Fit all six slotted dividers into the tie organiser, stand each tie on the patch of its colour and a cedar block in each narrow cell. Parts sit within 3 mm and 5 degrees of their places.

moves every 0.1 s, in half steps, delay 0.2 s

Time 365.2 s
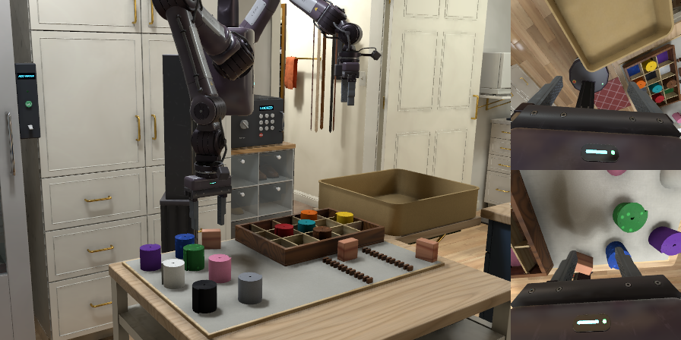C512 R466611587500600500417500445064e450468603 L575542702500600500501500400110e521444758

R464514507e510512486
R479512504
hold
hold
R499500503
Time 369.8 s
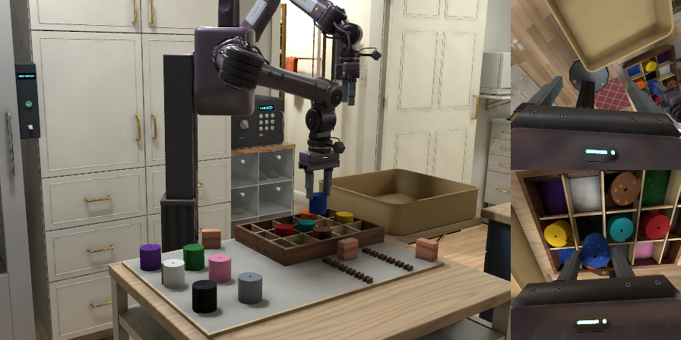C512 R547602632501600500416501445051e495519586 L575543702500600500501500400110e521444758

R517502544e553502516
R517506549e556508521
R519512552e557516525
R514518541e545510521
R508520528e531502515
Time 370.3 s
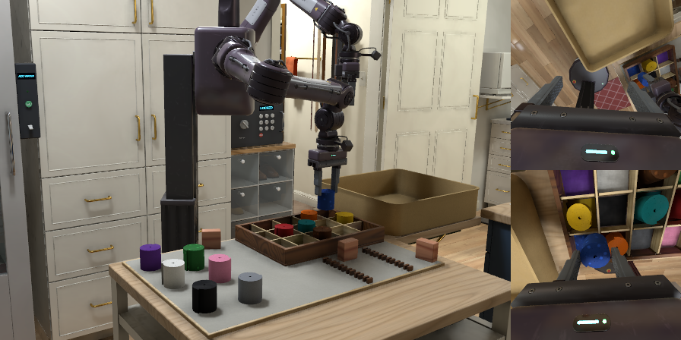C512 R554603646500600500416500445051e511522591 L575542702500600500501500400110e520444758

R503512515e518498510
hold
hold
hold
R497514502
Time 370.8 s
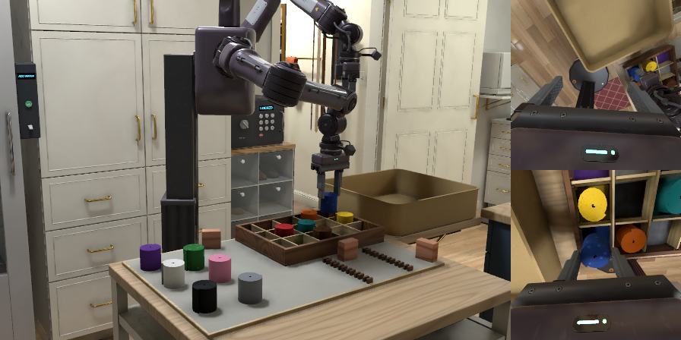C512 R556607651500600500417500445051e515521593 L575542702500600500501500400110e520444758

R497532499e508498505
R497540499
R498540501
R494534502
R497522502
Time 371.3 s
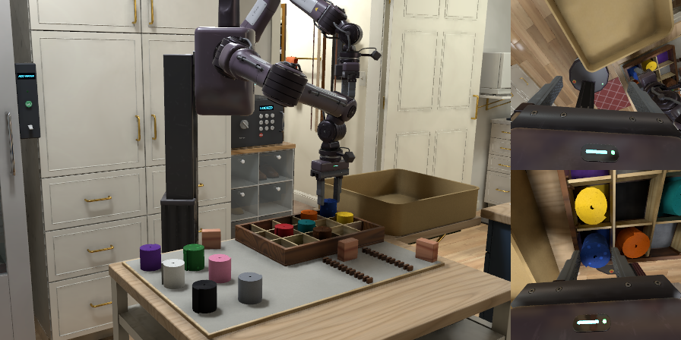C512 R556614651500600500416500445051e516523594 L575543702500600500501500400110e521444758

R497510502
hold
hold
R498506501
R498498501
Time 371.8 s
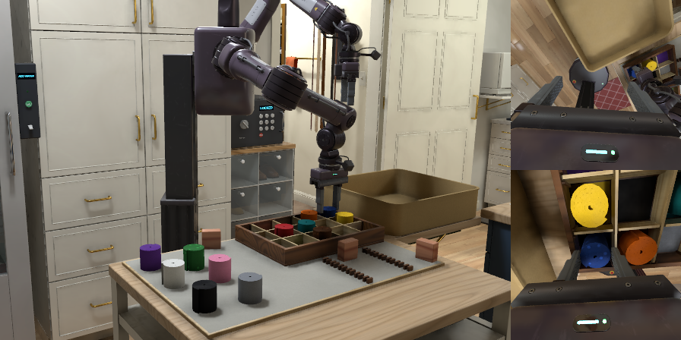C512 R555618651500600500416500445051e516524594 L575542702500600500501500400110e521444758

hold
hold
hold
hold
hold
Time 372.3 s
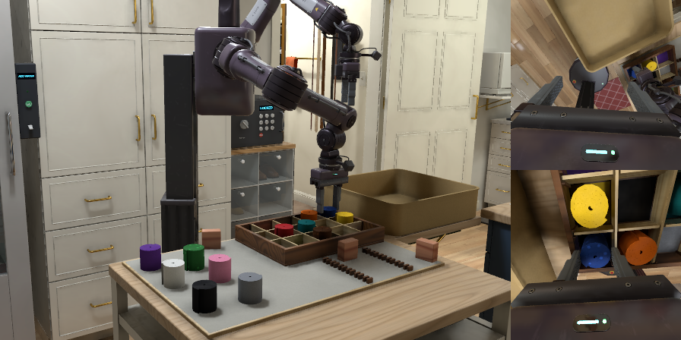C512 R555618651500600500416500445051e516524594 L575542702500600500501500400110e521444758

hold
hold
R497498502500500500513
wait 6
R499486503
R499468503
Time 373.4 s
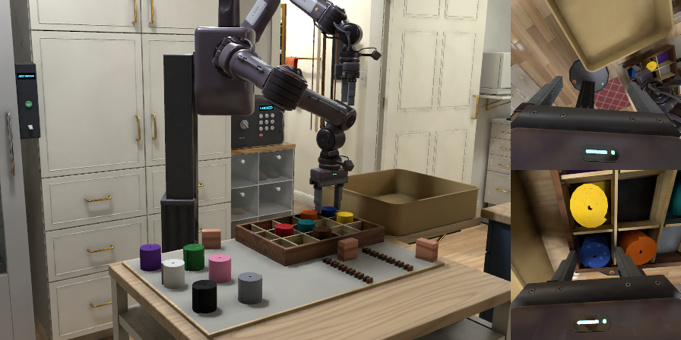C512 R555618651500600500416500445064e516524594 L575542702500600500501500400110e520444758

R489464479
R470472443
R458482417
R450492408
R445498407
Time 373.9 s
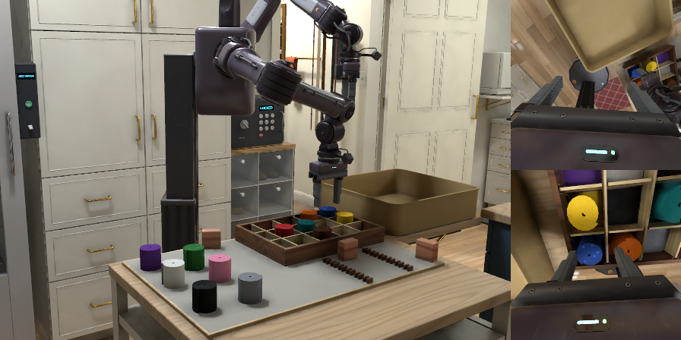C512 R552611642500600500416500445064e504517588 L575543702500600500501500400110e520444758

R443500411
R439498413
R436498415
R431498419
R427498421e420456513
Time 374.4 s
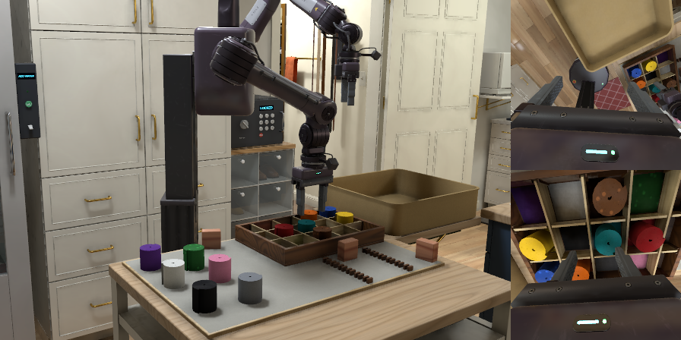C512 R536611616500600500417500445064e478503584 L575542702500600500501500400110e521444758

R424498423e426462519
R420498428e431460523
R416498433
R414498437
R410498439
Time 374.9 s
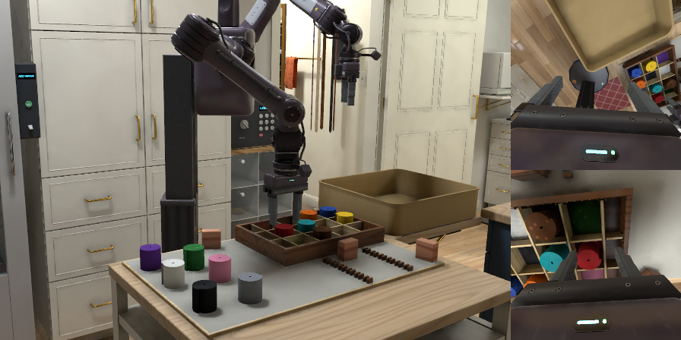C512 R515611595500600500416500445064e458491590 L575542702500600500501500400110e521444758

R407498444
R404498448e464472528
R402498451e465478527
R406498458e470482524 L497498502
R410498463
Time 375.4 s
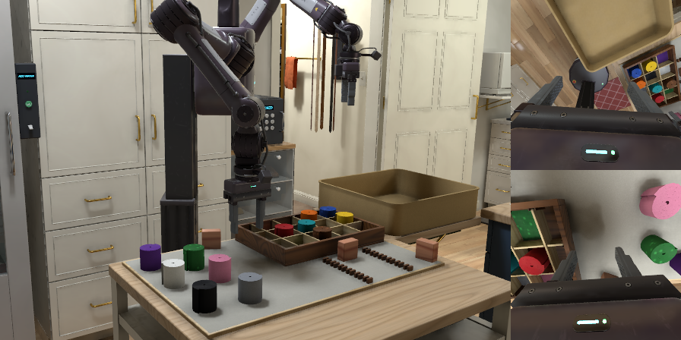C512 R487611577500600500416500445064e446481598 L575543702500600500501500400110e521444758

R418500469
R428500477
R444504484
R460512490
R478512495
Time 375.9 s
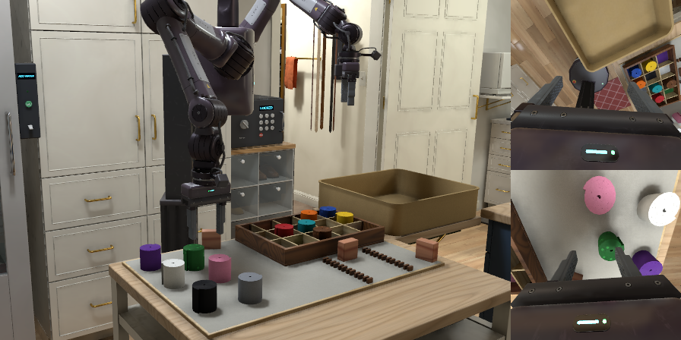C512 R466612569500600500416500445064e442478602 L575542702500600500501500400110e521444758

R490504499
hold
hold
R499514503
R499528503499500498500e501526487
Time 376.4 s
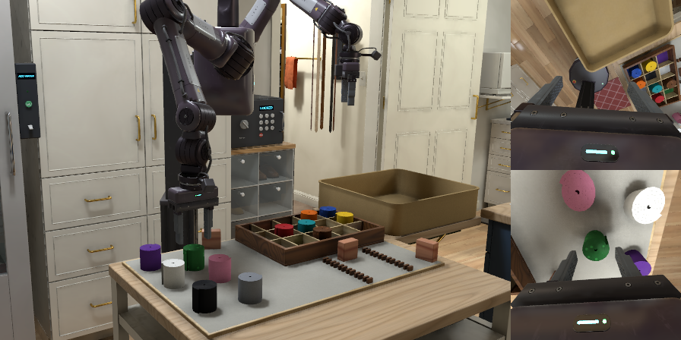C512 R463613568500600500416500445064e442479602 L575543702500600500501500400110e521444758

R498530501e501528487
R497524499e505518490
R498512501e505512492
hold
hold
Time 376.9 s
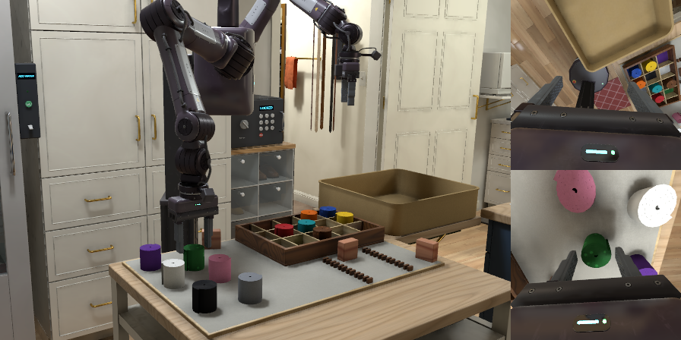C512 R464620568500600500416500445064e443484599 L575542702500600500501500400110e521444758

hold
R498498501500500500482
hold
hold
hold
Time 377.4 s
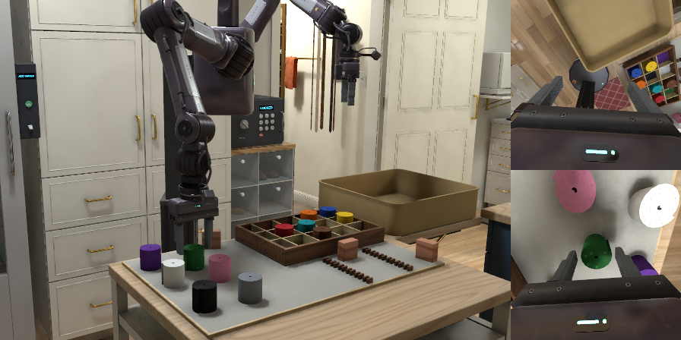C512 R464620568500600500416500445064e443484599 L575542702500600500501500400110e521444758

R498498504
hold
R497494502
R498476501
R502456503500500500491
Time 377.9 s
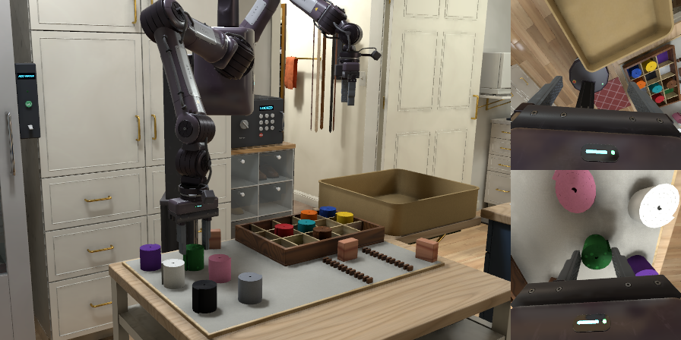C512 R464620568500600500416500445051e443484600 L575543702500600500501500400110e521444758

R516438511
R540430517
R565444527e501476513
R586464533e508496497
R595478534e519508481
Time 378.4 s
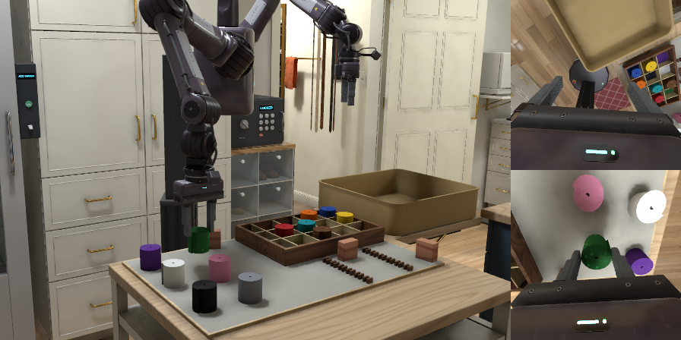C512 R470606570500600500416500445051e442474605 L575542702500600500501500400110e521444758

R597488535e526518471
R598496537e530528466
R598500537
R596500538
R595500536
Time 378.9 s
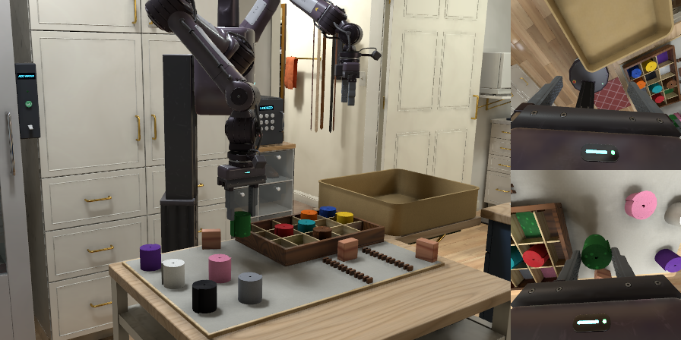C512 R500602580500600500416500445051e449479598 L575543702500600500501500400110e521444758

R589502535
R583504532
R570508527
R555514522
R537518517
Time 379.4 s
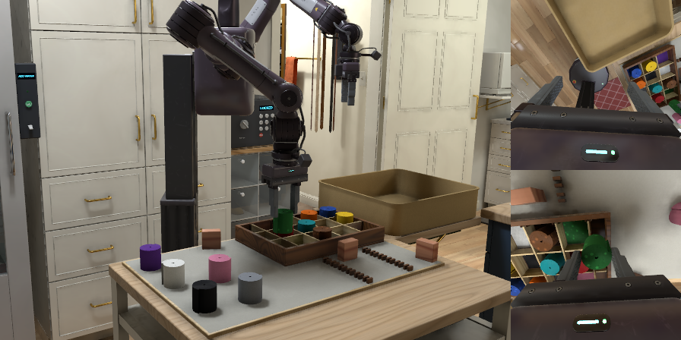C512 R523603588500600500416500445051e464490588 L575543702500600500501500400110e521444758

R521520510
R508512505
hold
hold
hold
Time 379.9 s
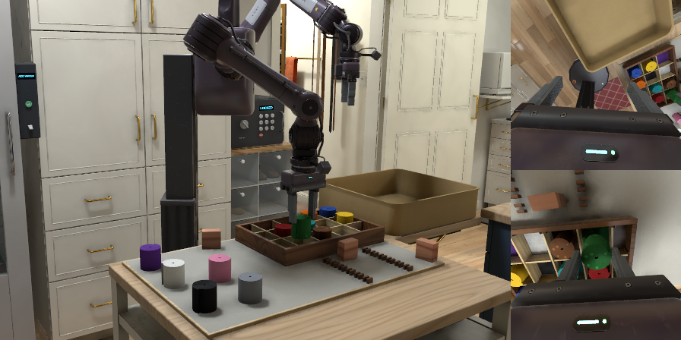C512 R530607591500600500416500445051e470494586 L575542702500600500501500400110e521444758

hold
R499514503
R499530503
R497538502
R496538500
